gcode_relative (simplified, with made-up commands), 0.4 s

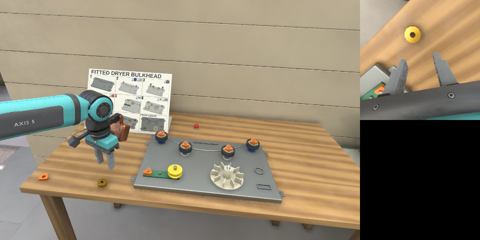R 438 -74 76, 0 -1 -100, 9 100 -1, 44. Camera 29 -547 595, 78 36 -50, 44 -90 4

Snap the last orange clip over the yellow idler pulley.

G91 G1 X-46.5 Y85.6 Z-0.2 A-0.1 B-0.2 C2.8 S44.0
